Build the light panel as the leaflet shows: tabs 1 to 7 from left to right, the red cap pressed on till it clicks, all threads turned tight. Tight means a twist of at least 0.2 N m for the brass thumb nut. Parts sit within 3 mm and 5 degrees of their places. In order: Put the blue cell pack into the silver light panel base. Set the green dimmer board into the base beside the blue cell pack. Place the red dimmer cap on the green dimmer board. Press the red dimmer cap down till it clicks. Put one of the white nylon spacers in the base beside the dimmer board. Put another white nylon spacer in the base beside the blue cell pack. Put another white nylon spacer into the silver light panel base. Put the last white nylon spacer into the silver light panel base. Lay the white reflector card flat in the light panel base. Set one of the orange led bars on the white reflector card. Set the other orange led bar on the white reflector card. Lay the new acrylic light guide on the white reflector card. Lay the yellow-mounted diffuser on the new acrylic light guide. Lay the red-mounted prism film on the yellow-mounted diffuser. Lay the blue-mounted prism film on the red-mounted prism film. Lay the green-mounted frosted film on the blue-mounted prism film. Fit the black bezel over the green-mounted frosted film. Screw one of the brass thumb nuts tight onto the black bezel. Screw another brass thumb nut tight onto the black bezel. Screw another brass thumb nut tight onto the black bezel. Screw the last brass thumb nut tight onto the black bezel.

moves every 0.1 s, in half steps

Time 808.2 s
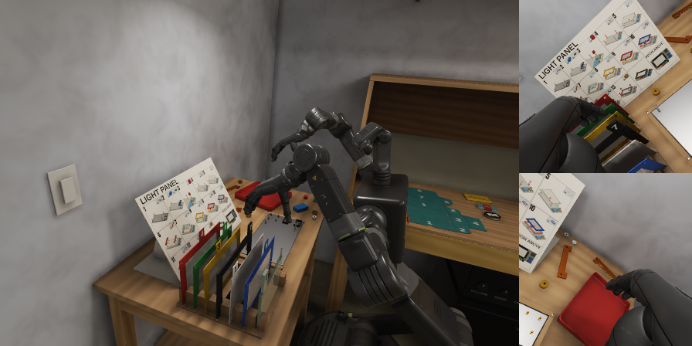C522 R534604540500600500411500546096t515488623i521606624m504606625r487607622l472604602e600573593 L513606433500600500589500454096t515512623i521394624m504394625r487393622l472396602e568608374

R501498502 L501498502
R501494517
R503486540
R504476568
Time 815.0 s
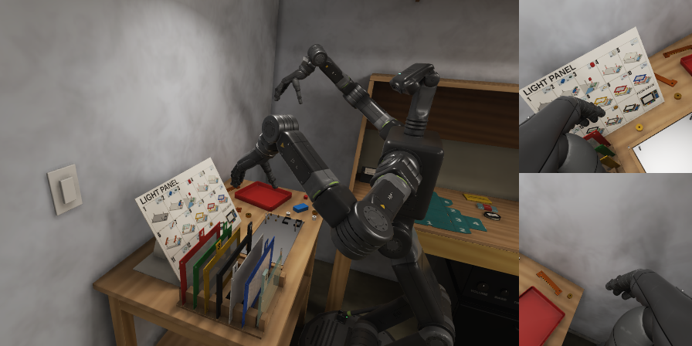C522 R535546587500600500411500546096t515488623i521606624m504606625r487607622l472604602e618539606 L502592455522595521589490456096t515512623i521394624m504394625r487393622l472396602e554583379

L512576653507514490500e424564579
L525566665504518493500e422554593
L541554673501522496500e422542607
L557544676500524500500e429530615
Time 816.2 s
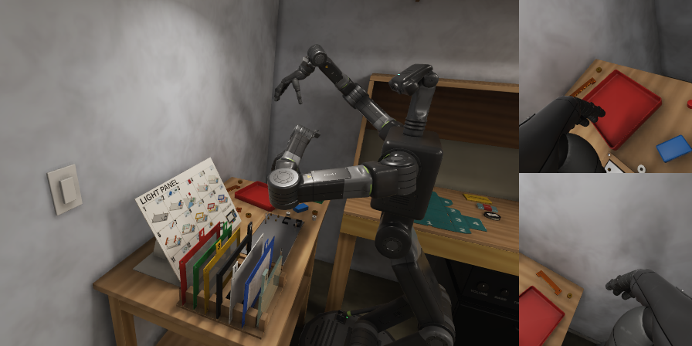C522 R535546588500600500411500546096t515488623i521606624m504606625r487607622l472604602e617539606 L538616537518598505561493421096t515512623i521394624m504394625r487393622l472396602e523589444

L580514557497520520500e501466585
L567514543497518518500e505468572
L555514532498514516500e505476555
L542510522499510512500e507478543
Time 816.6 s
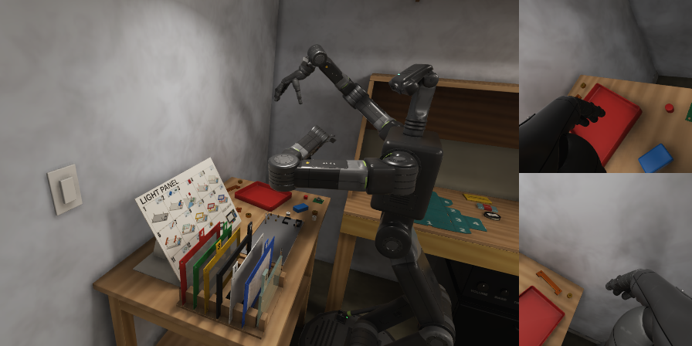C522 R535546588500600500411500546096t515488623i521606624m504606625r487607622l472604602e617539606 L552620548506600501551498414096t515512623i521394624m504394625r487393622l472396602e524583459

L532506513500508508500e506484531
L519504505e503490518
L508500500499502502500e502496509
L501498498
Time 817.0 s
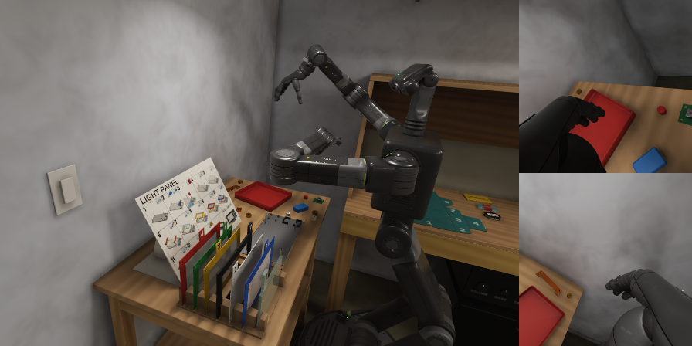C522 R535547588500600500411500546096t515488623i521606624m504606625r487607622l472604602e617539606 L558622551500600500547500412096t515512623i521394624m504394625r487393622l472396602e525581463

hold
hold
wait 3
L504496495
hold
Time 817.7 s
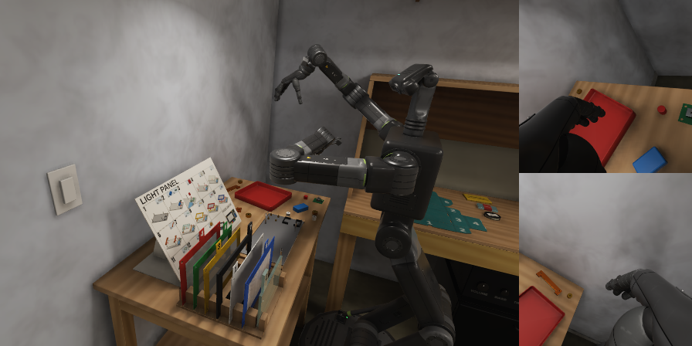C522 R535546588500600500411500546096t515488623i521606624m504606625r487607622l472604602e617539606 L558621551500600500547500412096t515512623i521394624m504394625r487393622l472396602e525581463

hold
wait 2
Li499500500m500507500r500502500
Li497500500m500533494r500520501l501508504
Li495500500m501555473r501551487l503537506
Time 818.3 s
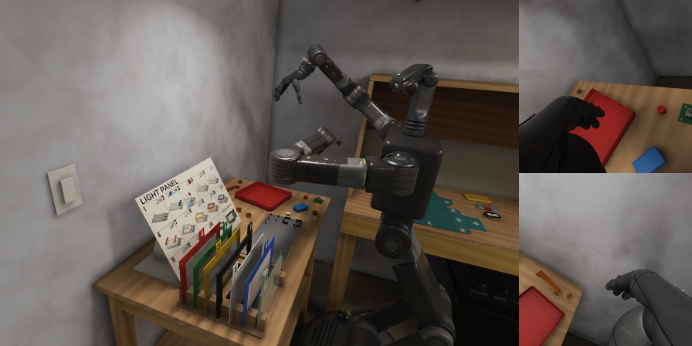C522 R535546588500600500411500546096t515488623i521606624m504606625r487607622l472604602e617539606 L558621551500600500547500412092t515512623i519394624m504416623r487406623l472401605e525580463

Li495500500m502551457r502562458l507561486
Lm502528461r502542447l506553460
Lr502515462l505527456
L501498498m500503492l501504474
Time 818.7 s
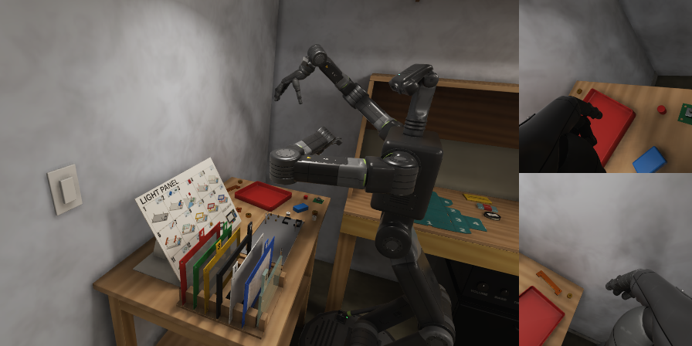C522 R535546588500600500411500546096t515488623i521606624m504606625r487607622l472604602e617539606 L558621551500600500547500412072t515512623i515395624m506456579r490460570l479462567e525580463

Lm500500494l500500491
Lr500500498
Lr500500498l500500498
Lr500500498l500500498
L501508496t500496501i500510502r500500498l500499497
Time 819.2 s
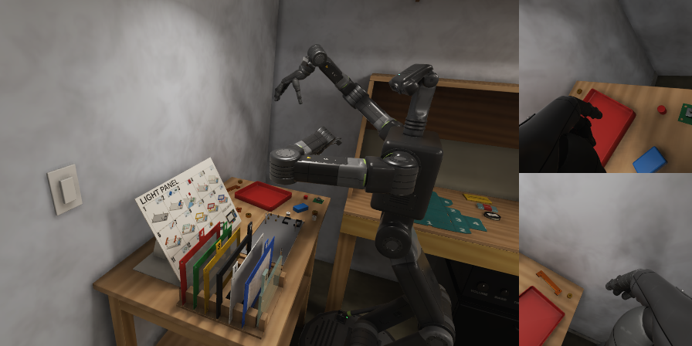C522 R535546588500600500411500546096t515488623i521606624m504606625r487607622l472604602e617539606 L558621551500600500547500412072t515512623i515395624m506456574r490460567l479461562e525580463

L501534498502498501500t500490502i500516502
L501564498502494501500t500489501i500516501
L501586498500492500500t500487500i500511500
L501600498500490500500t500490500i500511500
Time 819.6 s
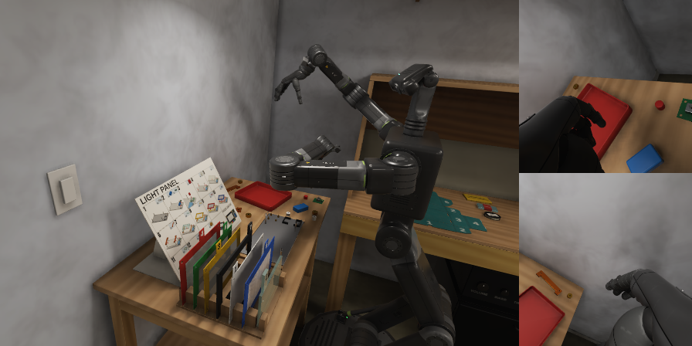C522 R535546588500600500411500546096t515488623i521606624m504606625r487607622l472604602e617539606 L557632551500600500550500413051t515500625i515413625m506456574r490460566l479461560e525587463

L501604498499490502500t500489500i500505500e512560501
L502598499501490502500t500489500i500504500e512552501
L502582499502492501500t500498500i500503500
L503560497502494501500t500490499i501514498m500500498r500499498l500500498
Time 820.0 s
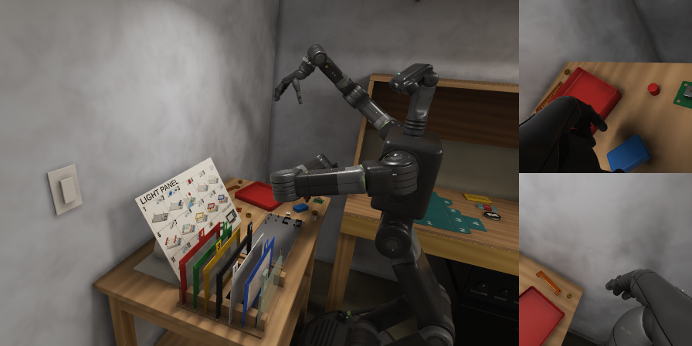C522 R535546588500600500411500546096t515488623i521606624m504606625r487607622l472604602e618539606 L558651551500600500555500417035t515488625i515419626m506456574r490460566l479461560e528598463

L501530498t500499500i500501500m500501500r499500500l500501500
Lt500493499i500505499
L501498498t500501500i499494501m500500501r500500501
hold
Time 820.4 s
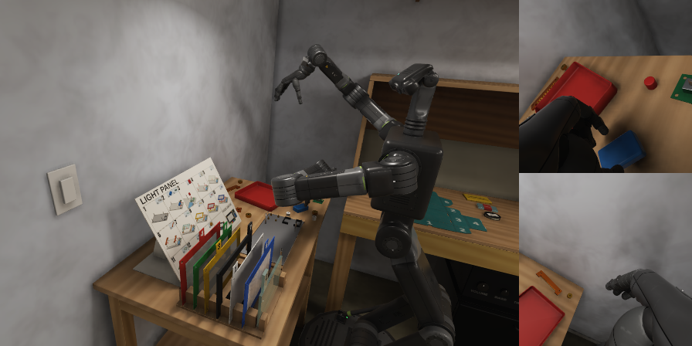C522 R535546588500600500411500546096t515488623i521606624m504606625r487607622l472604602e618539606 L557655551499600501556501417027t515484624i515425625m506457574r490460566l478461560e528601463

hold
hold
L501512496
L501528496498500499500
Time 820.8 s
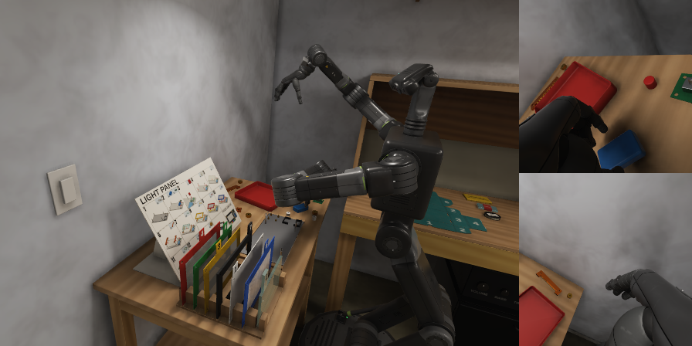C522 R535546588500600500411500546096t515488623i521606624m504606625r487607622l472604602e618539606 L557657551499600500556501417031t515485624i515421626m506456574r490460566l478462560e528601463

L501536496
L501528496
L501516496
hold
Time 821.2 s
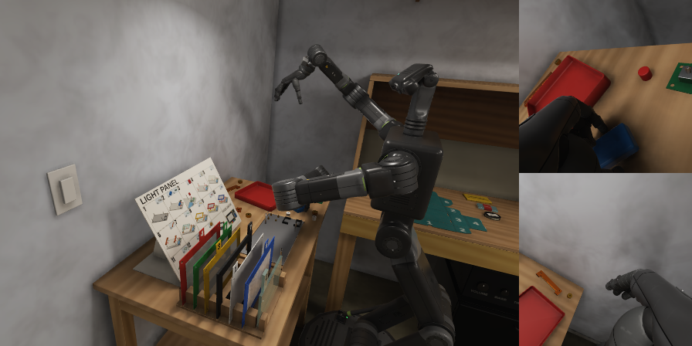C522 R535546588500600500411500546096t515488623i521606624m504606625r487607622l472604602e617539606 L557662550500600500556500417031t515485624i515421626m506456574r490460566l478462560e530604463

hold
Lt500497500i500504500
Lt500494500i500506500
Li500506500
Lt500496500i500506500
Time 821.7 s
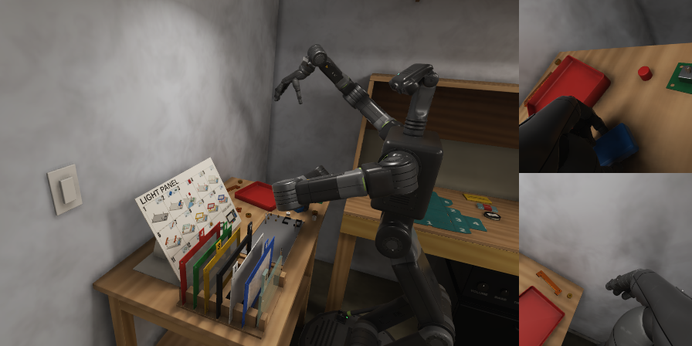C522 R535546588500600500411500546096t515488623i521606624m504606625r487607622l472604602e617539606 L557662550500600500556500417024t515480624i515427626m506456574r490460566l478462560e530605463

Lt500496500i500506500
Li500507499
Lt500499500i500504499
Lt500492499i501510498m500500498r500500498l501499498
Lt501485497i502515496m500500497r500500497
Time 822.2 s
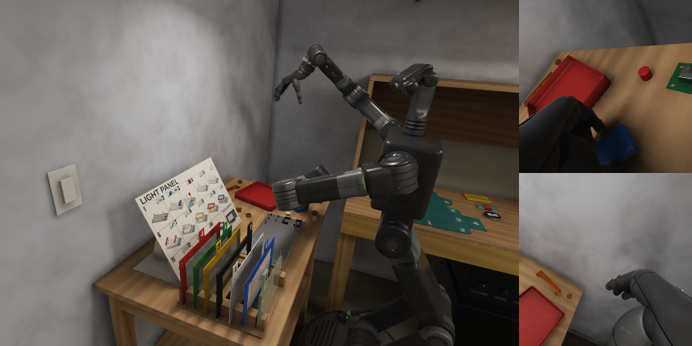C522 R535546588500600500411500546096t515488623i521606624m504606625r487607622l472604602e617539606 L557662550500600500556500417021t515480625i515430625m506456574r490460566l479461559e530605463

Lt501482496i502517496m500500497l501499497
Lt501481495i502518495m500500497r500500497
Lm500500497r500500497l500500498
Li503518495m500500497r500500497l500500498
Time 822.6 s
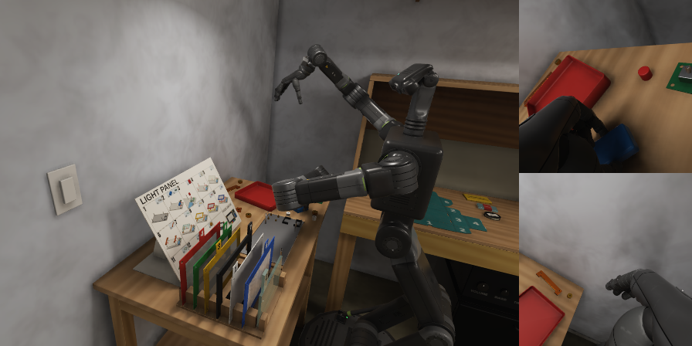C522 R535546588500600500411500546096t515488623i521606624m504606625r487607622l472604602e617539606 L557662550500600500556500417019t515478624i514431625m506456570r490460562l479460556e530605463

Lt501483496m500500497r500500497l500500498
hold
Lm500500497r500499497l500499498
L501482496
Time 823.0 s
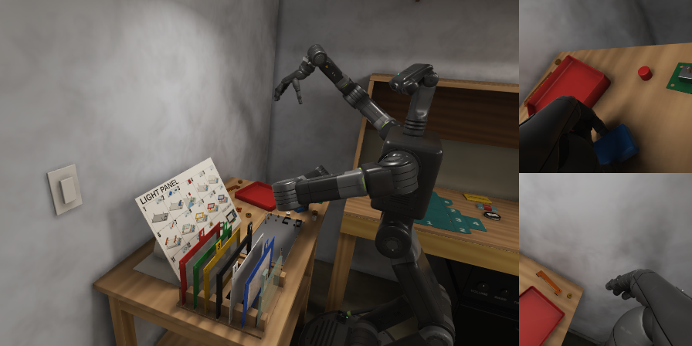C522 R535546588500600500411500546096t515488623i521606624m504606625r487607622l472604602e618539606 L557662550500600500556500417020t515478624i515431625m506456566r490460559l479460554e530605463

L500454494500504500500m500500497l500499498e488470497
L489438474500522500500t502482496m500499498r499499498l500499498e475450462
L477444442500548500500e467438410
L464464411501570498500e469432365
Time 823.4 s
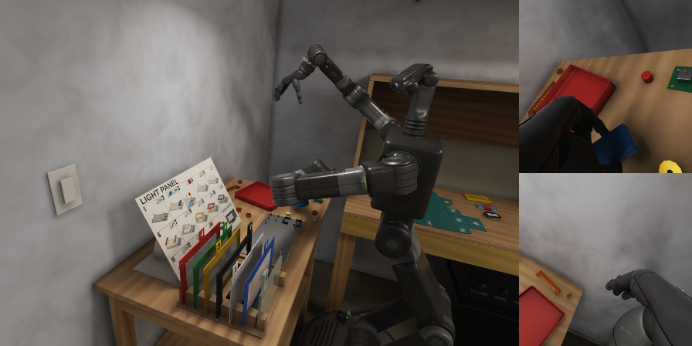C522 R535546588500600500411500546096t515488623i521606624m504606625r487607622l472604602e618539606 L555653546500600499544500410020t515478624i515431625m506456563r490458556l478459551e526597456

L460480396501582498500m500499499r500498499
L461488400501580498500e494420374
L468490414502572501500e502424403
L471492425502562501500
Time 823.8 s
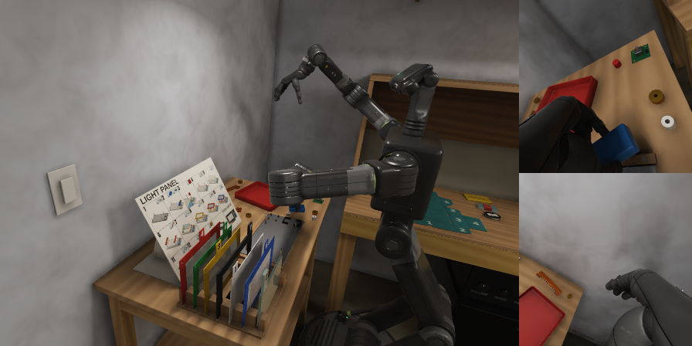C522 R535546587500600500411500546096t515488623i521606624m504606625r487607622l472604602e617539606 L548650527500600500494500400020t515478624i515431625m506455562r490457555l478458551e523582431

L476504437501552498500
L478518450501542498500
L488520468500528500500
L494512484500514500500
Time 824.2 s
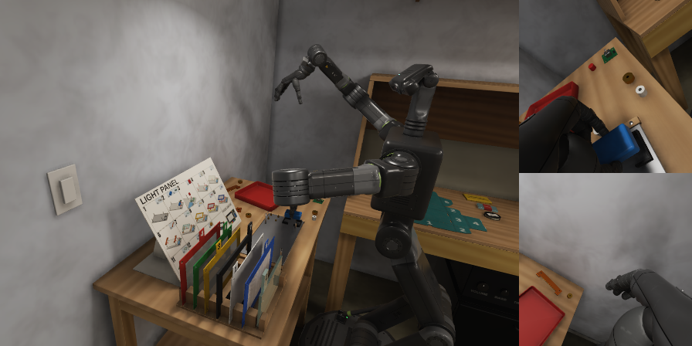C522 R535546587500600500411500546096t515488623i521606624m504606625r487607622l472604602e617539606 L544653517500600501466500406020t515478624i515431625m506455562r490457555l478458551e525580422

hold
L502498499
hold
hold
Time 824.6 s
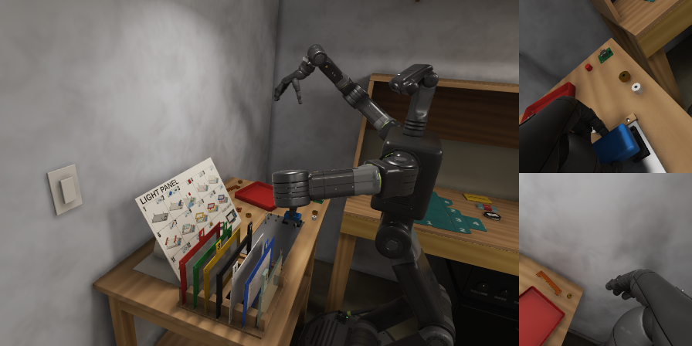C522 R535546587500600500411500546096t515488623i521606624m504606625r487607622l472604602e617539606 L544653517500600500464500407020t515478624i515431625m506455562r490457555l478458551e525580422

hold
hold
L502498501
hold
hold
L502496501
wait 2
L502498501
L503500503492500500500
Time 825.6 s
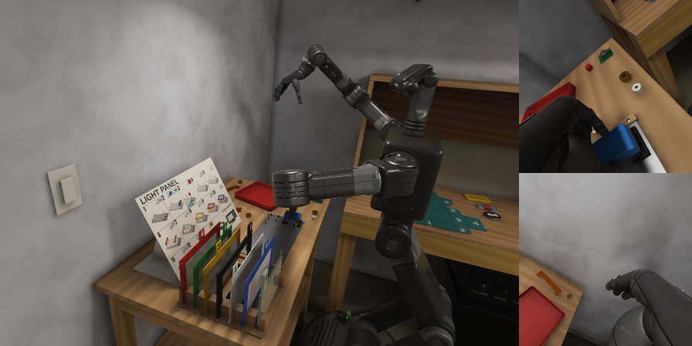C522 R535546587500600500411500546096t515488623i521606624m504606625r487607622l472604602e617539606 L544653517500600500464500407020t515478624i515431625m506455562r490457555l478458551e525580422

L505502505482500499500
L505504505474500497500
L503504505472500496500e489484553
L501506502480500497500
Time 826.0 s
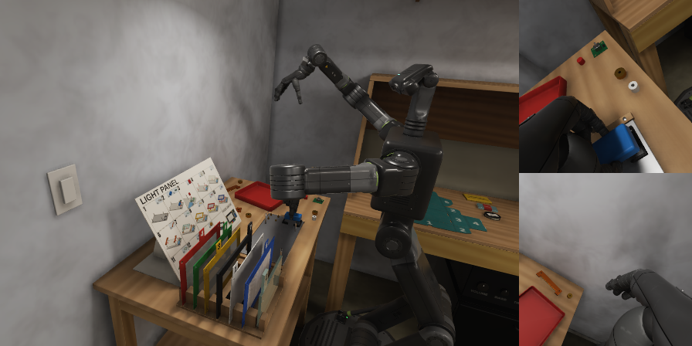C522 R535546587500600500411500546096t515488623i521606624m504606625r487607622l472604602e617539606 L544654517502599488464489407020t515478624i515431625m506455562r490457555l478458551e523578430

L501506502
L502510499
L502508499
L501506498
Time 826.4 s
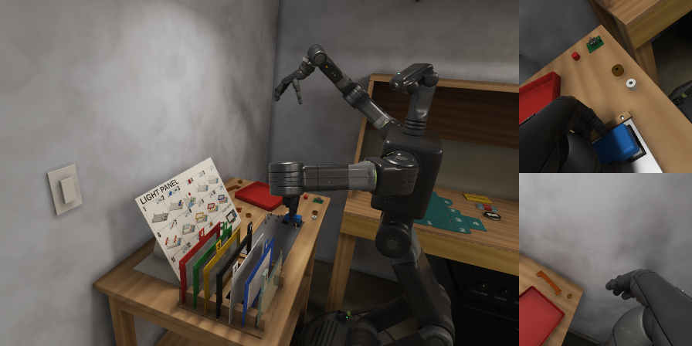C522 R535546588500600500411500546096t515488623i521606624m504606625r487607622l472604602e618539606 L544656518503598482464484408020t515478624i515431625m506455562r490457555l478458551e523578433

L499502502
L498498506
L500498508
L500498506502500501500
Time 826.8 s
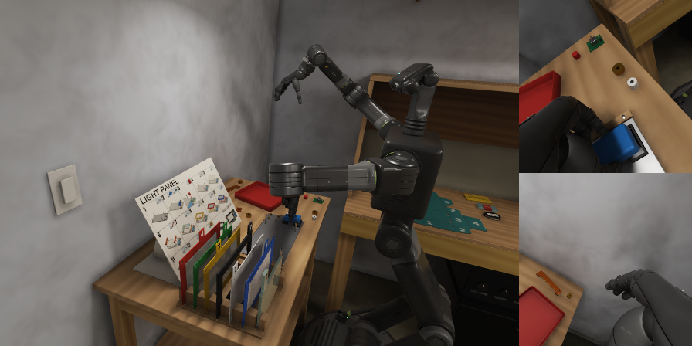C522 R535546588500600500411500546096t515488623i521606624m504606625r487607622l472604602e618539606 L544657518503598482464484408021t516478624i515431625m506455562r490457555l478458551e523579434

L501498504506500502500
L502500501512500503500
L503502497518500503500i502515496
L502504494524500504500
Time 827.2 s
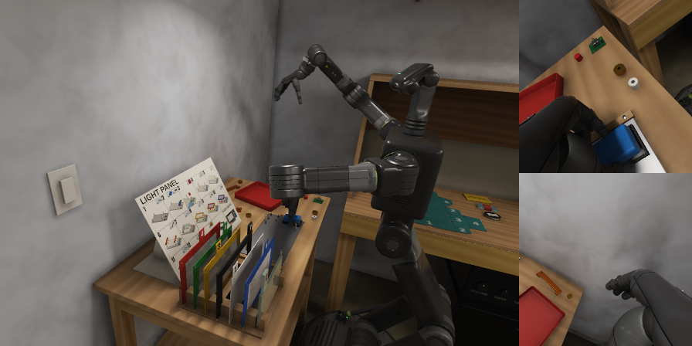C522 R535546587500600500411500546096t515488623i521606624m504606625r487607622l472604602e618539606 L543657519501599486464488408021t516480624i516432625m506455562r490457555l478458551e523580431

L504506493524500504500
L504506495517500505500
L503506497510500503500
L502504499e501500498
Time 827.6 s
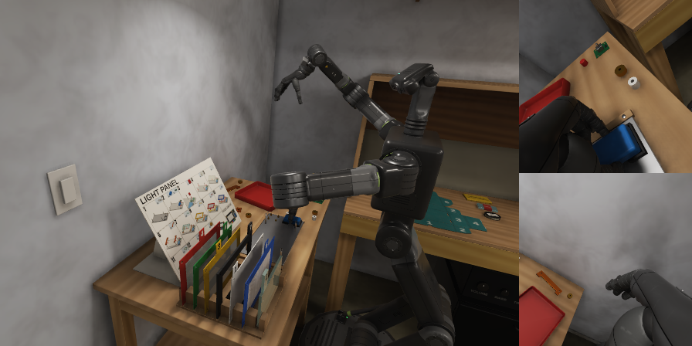C522 R535546587500600500411500546096t515488623i521606624m504606625r487607622l472604602e618539606 L544659518499600499464499407021t516479624i516432625m506455562r490457555l478458551e525583425

L502504499e499498502
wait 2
L502500499t501488498i501510498
Lt500497500i500503500
Lt500501500i500499500
Lt500501500i500499500
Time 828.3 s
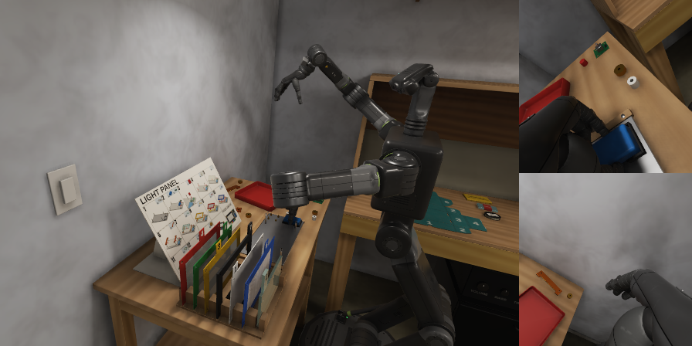C522 R535546587500600500411500546096t515488623i521606624m504606625r487607622l472604602e617539606 L544659518499600500464500407022t516480625i515431626m506455562r490457555l478458551e525582425

Lt500502500i500498500
Lt500502500i500498500
Lt500506500i500493500m500501503r500501502l500501501
Lt500503500m500502507r500504503l501503503
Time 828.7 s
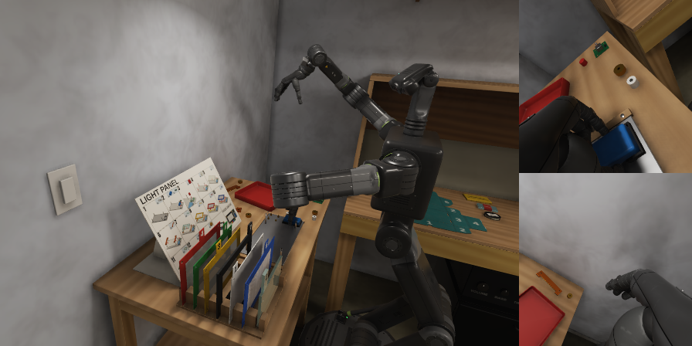C522 R535546587500600500411500546096t515488623i521606624m504606625r487607622l472604602e617539606 L544659518499600500464499407026t516483625i515428626m506455562r490457556l478458551e525582425

Lt500501500m500502507r500501505l501502505
Lm500501507r500501504
L502490499m500500505r500500506
L502464501r500501505l500500502
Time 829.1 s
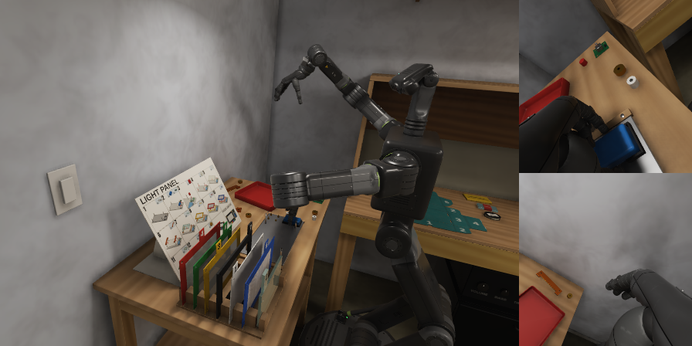C522 R535546587500600500411500546096t515488623i521606624m504606625r487607622l472604602e617539606 L544659518499600500464499407030t516485625i515423626m506457572r490459562l479461556e525582424

L509440511t500495500i500504500m500500502r500500504l500500504
L527436539500502500500i500506500r500500502
L548452565t499495500m500500501e485476569
L563476588500504500500i500503499e484484601
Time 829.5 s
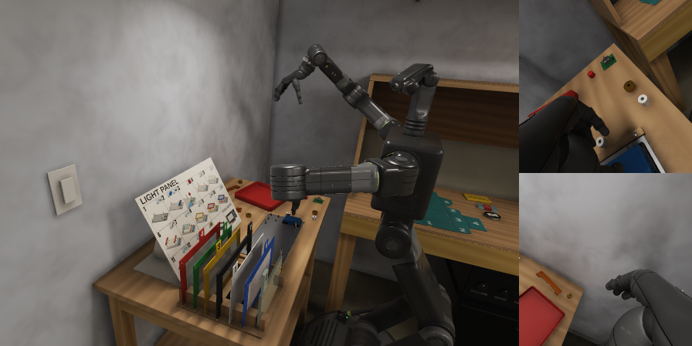C522 R535546587500600500411500546096t515488623i521606624m504606625r487607622l472604602e617539606 L548649524499600500463500407023t515480625i516428626m506457574r490460566l478461560e523577430

L568492598t500492499i500508499m500500499r500500499l501500499e489498613
L570502600500504500500t500498500i499501500m500499500r500500501l501500500e496504617
L570502598e506508620
L571502596501504498500m500500501r500500501e513508616
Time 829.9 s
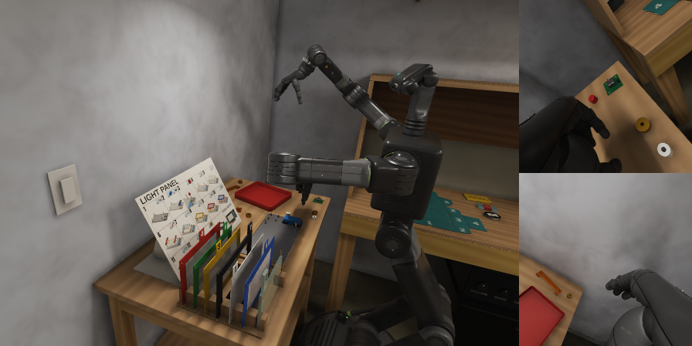C522 R535546588500600500411500546096t515488623i521606624m504606625r487607622l472604602e617539606 L561648543499600499461499408018t515476625i515430625m506456574r490460566l479461560e523577453

L569500596t500501500i500499500
L568500598502504499500
L566500597502504501500
L567502595502504501500
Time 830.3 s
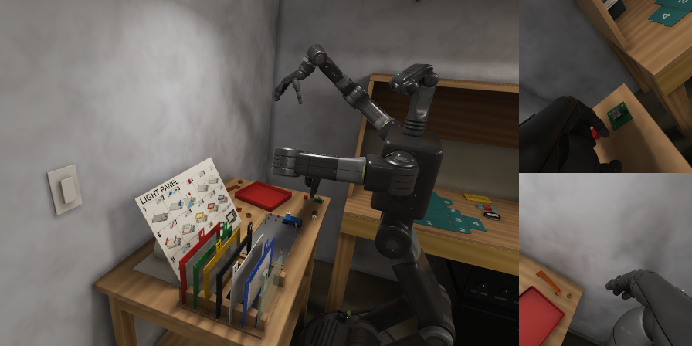C522 R535546588500600500411500546096t515488623i521606624m504606625r487607622l472604602e617539606 L574649562500600499458499409019t515477625i515429625m506457574r490460567l479461560e528580474

L561508586
L545526562502502501500
L528536535e526550532
L511528511
